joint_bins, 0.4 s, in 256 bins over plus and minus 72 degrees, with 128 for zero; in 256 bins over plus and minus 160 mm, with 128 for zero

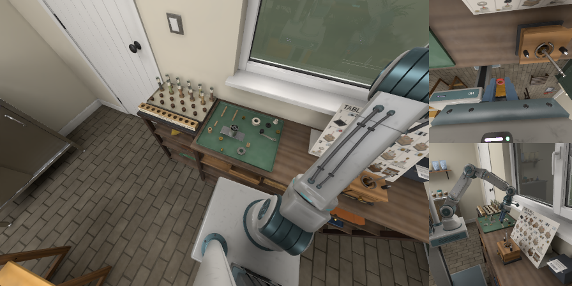R joints 14 37 -25 92 0 77 -34, 428 -280 225, -46 4 -89, -6 -100 -1, 19. Torso joints 539. Base. Camera -14 174 754, 47 18 -87, 35 -94 0

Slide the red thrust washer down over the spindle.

144 142 125 102 129 136 112 1 128 128 128 128
